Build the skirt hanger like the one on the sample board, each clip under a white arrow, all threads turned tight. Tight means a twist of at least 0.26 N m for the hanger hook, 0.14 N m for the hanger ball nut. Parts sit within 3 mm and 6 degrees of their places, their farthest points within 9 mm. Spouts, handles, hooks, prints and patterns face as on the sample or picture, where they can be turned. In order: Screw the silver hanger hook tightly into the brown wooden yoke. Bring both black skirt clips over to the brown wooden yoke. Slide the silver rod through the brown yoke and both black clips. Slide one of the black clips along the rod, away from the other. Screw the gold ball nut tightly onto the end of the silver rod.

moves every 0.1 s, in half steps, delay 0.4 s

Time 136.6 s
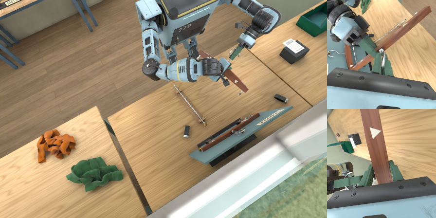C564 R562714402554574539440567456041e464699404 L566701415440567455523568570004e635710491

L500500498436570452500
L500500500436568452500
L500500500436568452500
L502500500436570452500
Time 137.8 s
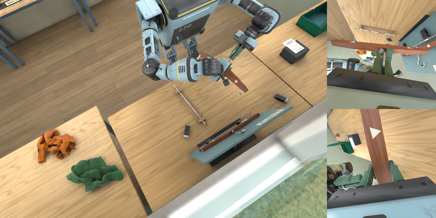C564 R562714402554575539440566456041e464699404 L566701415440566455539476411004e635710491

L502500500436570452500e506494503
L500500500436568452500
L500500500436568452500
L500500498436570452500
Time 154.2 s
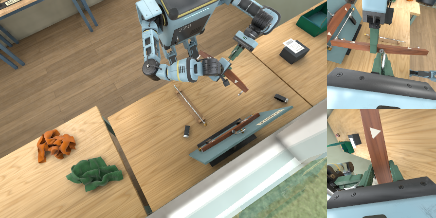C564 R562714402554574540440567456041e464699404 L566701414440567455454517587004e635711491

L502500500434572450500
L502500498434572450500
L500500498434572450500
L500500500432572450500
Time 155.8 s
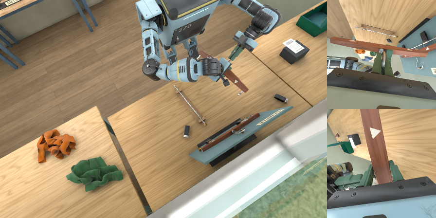C564 R562714402554575539440566456041e464699404 L566701414440567455543479412004e635709491

L500500500443560460500
L500500500458546470500
L500500498476526482500
hold
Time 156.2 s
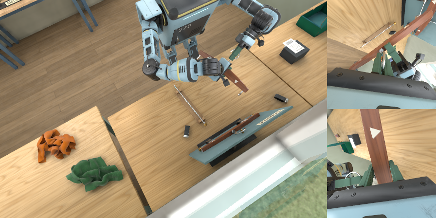C564 R562714402554575539440567456041e464699404 L566701414440567455481434427004e636709491

L500500500
hold
L500500500494504497500
L500500500476526482500
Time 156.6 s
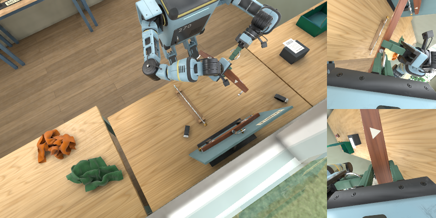C564 R562714402554574539440567456041e464699404 L566701414440567455457426448004e635709491

L500500500460544470500
L500500500469534477500
L500500500487514490500
hold
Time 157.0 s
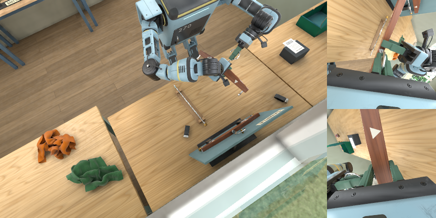C564 R562714402554574539440567456041e464699404 L566701414440567455449425457004e635709491

hold
L500500500485516490500
L500500500472528482500
L500500500480522485500
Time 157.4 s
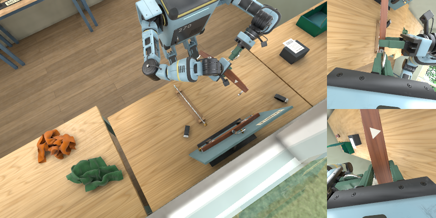C564 R562714402554574539440567456041e464699404 L566701414440567455436427475004e636709491

hold
R498500502504496501500 L500500500496504497500
hold
R498500502504496503500 L500500500
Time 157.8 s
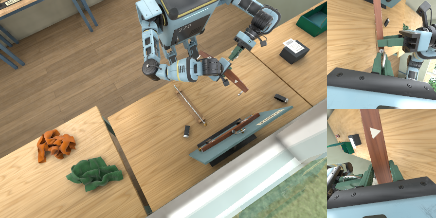C564 R562714402555574538440567456041e463699404 L566701414440567455428431492005e636709491

hold
L500498500496502499517
hold
R500498502
hold
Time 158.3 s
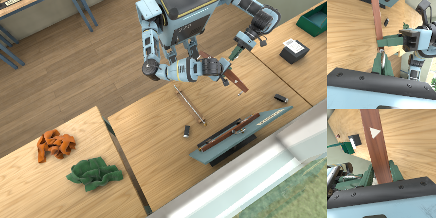C564 R562714402554574539440567456041e464699404 L566702414440567455428431492005e635709491

L502500502500502500522
L507492507
L516482512
L531464523
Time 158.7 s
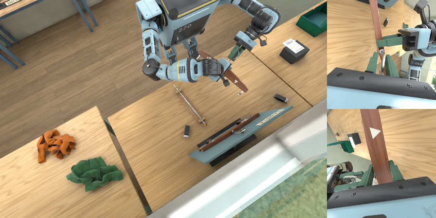C564 R562714402553574541440567456041e464699404 L566701414440566455428431494022e636709491

L542452532e527470526
L544450533
L536460527
L522478515
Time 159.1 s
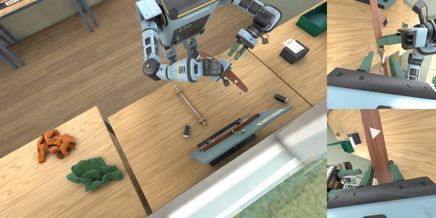C564 R562714402553574540440567456041e464699404 L569697417440566455428431494044e638708493

hold
hold
L498500500
hold
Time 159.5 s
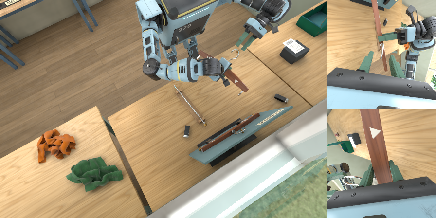C564 R562714402553574540440567456041e464699404 L577689423440566455428431494044e642703498

hold
B503498500
B510491500
B520483500
R497502492500500498500 B528476499
B530474499
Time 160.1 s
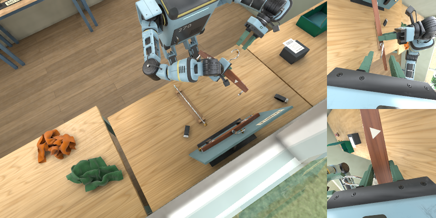C564 R562714402553574540440567456041e464699403 L577689423440566455428431494044e642703497

B526478500
B517486500
hold
hold
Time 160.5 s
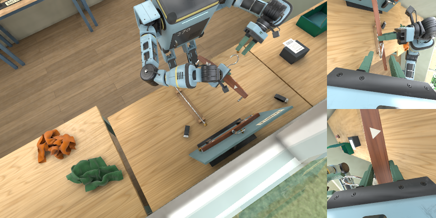C564 R558714388554574540440567456041e460699390 L573689408440566455428431494044e638703484

hold
hold
hold
hold
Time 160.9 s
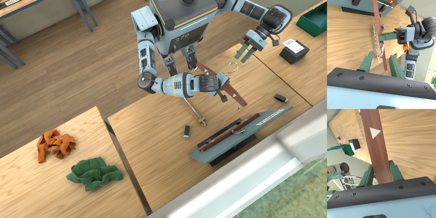C564 R557714383554574540440567456041e459699385 L572689403440566456428431494044e637703478

hold
hold
hold
hold
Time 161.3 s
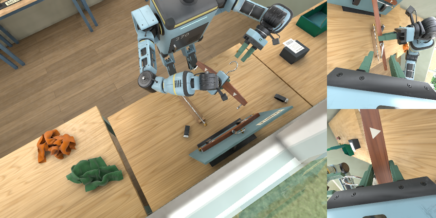C564 R557714383554574540440567456041e459699385 L572689404440566455428431494044e637703479

R488502498502504502500 L510506497502498498500
R472506496503508507500 L523514495507496497500
R449514491504514515500 L542526492513492494500
R427518487505520521500 L559538486520490491500
R406524482506528525500 L575548483524486487500
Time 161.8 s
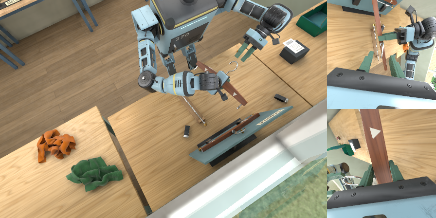C564 R557714383554574540440567456041e458699385 L572689404440566455428431494044e637703479

R394528481508532527500 L588556480528484486500
R387528482508532529500 L592558481528482486500
R387528482508532529500 L594558479527480484500
R390528480506534527500 L594558479527480484500
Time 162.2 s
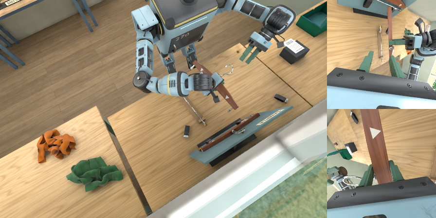C564 R544717381550579535428560466041e446699385 L582695401446574460425436482044e638701480

R390528480504536527500e419486527 L594558481527480482500
R389528482504536527500e421484531 L594556481525480481500
R389526482503536525500 L594556479523478481500
R390528480503536525500 L594558479523478479500
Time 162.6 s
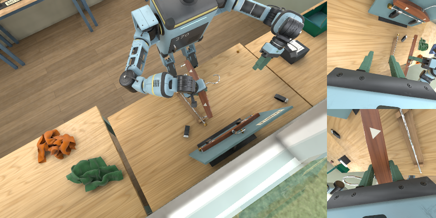C564 R521723377540587529411545490041e428698389 L602708397460586470423450460044e638699479

R388526480501536524500 L594556481521478479500
R389526482499538522500 L594554479519478479500
R389526482497538522500 L592554479519478479500
R398526481497536520500 L577546483517482480500
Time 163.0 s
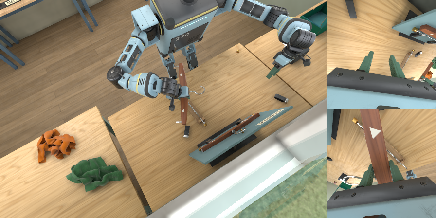C564 R497730373530593521405527516041e412695396 L622720392475595481426469441044e635696474

R404524482497534518500 L563536485512486484500
R403522484495534518500 L549528485508488487500
R397524483493536517500 L534520491505492491500
R395524483493538517500 L517510496503496492500e441478457
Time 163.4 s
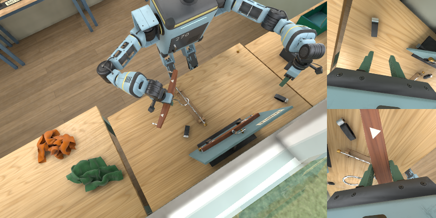C564 R473735369519597513410512542041e399694406 L642731388491599494434489426044e626692464

R400522482494536515500 L506502499e471490478
R419518486494528511500
R443512492497520510500
R468506495497512506500
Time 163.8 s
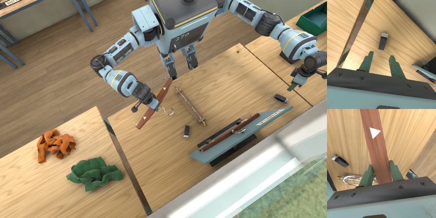C564 R452741365509599505423503564041e389692415 L652736386499600500439499421044e613687453

R488502498
hold
hold
R500498500500500500500
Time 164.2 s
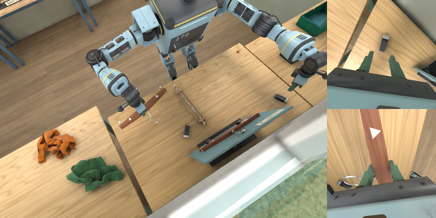C564 R436744363501600501437500578041e385690420 L652736386500600500439500420044e612686452

hold
R500502500 L500504500500500500500
R502514500e500516498 L498518500502500500500e516528504
R500532500502500500500e501536496 L500538500e534566513
R500548502e501546496 L502554500e538588514
R500550500e498544498 L504550501e531584512
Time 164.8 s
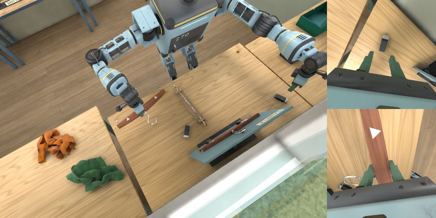C564 R435745362501600500438500578041e385690421 L652736386500600500439500420044e612686452

R500540500e498536500 L500540502e521568507
R500530502e498530500 L500528500e516552504
R500526500e498530500 L500528500e512548502
R500528500e498530500 L500530500e510550501
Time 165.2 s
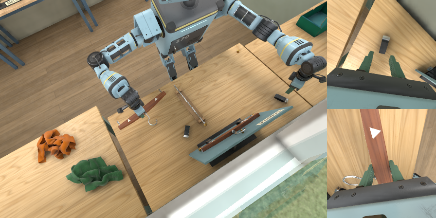C564 R435753362500600501438499578041e385698420 L652746386500600501439501421044e619702455

R500532500e498530500 L500528498e510550501
R502524498e498530500 L500522498498500500500e510550499
R500510498498500498500e498520502 L500508500e504532499
hold
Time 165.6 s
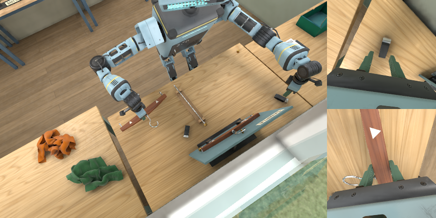C564 R435760363500600501438499578041e385705420 L652753386500600501439501420044e621714456

L500496500
hold
hold
R502506502
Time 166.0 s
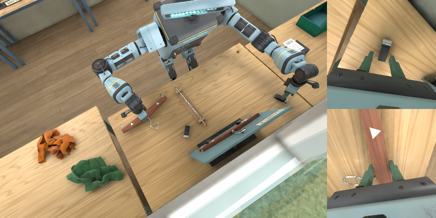C564 R435764362501600500438500578041e385709420 L652756386500600500439500421044e623721455

R502512502
R502518502
R502522500
R502522500
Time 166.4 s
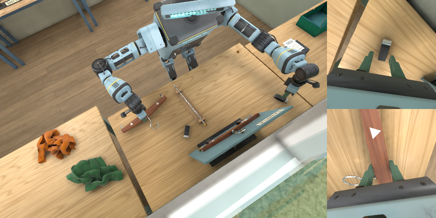C564 R435764362501600500438500578041e385709420 L652756386500600500439500421044e623720455

R500518500
R500512502
R500508502502500500515
hold
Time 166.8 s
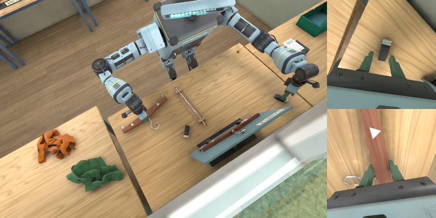C564 R436769362501600500438500578041e385710420 L652756386500600500439500421044e623720455

hold
hold
hold
hold
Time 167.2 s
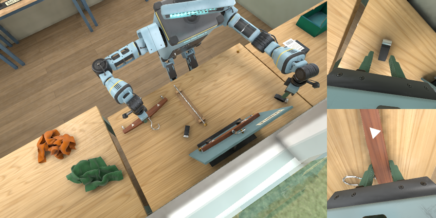C564 R436770362500600499438501578052e385710420 L652756386500600500439500421044e623720455

hold
R500498502 L500502500500500500503
R500488502502502500500 L500504502
R506470499500508500500
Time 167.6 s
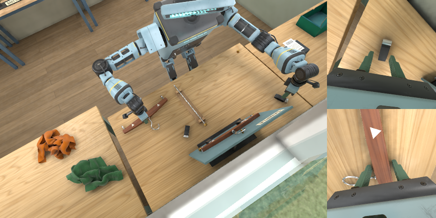C564 R436770362500600500438500578056e385710420 L652756386500600500439500421044e623721455

R515456494500516500491
R534452489500532500500
R553454481502552500500
R575464472502574500500
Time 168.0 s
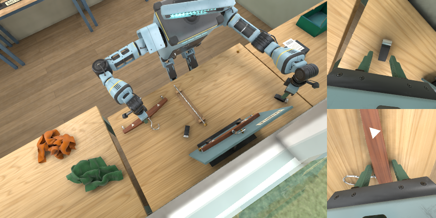C564 R436767362500600500440500580056e385710420 L652757386500600500439500421047e623721456

R589472468500588502500
R596480467500596502500e579538427
R598486468500598502500e576504432
R598492466500598502500e571482440
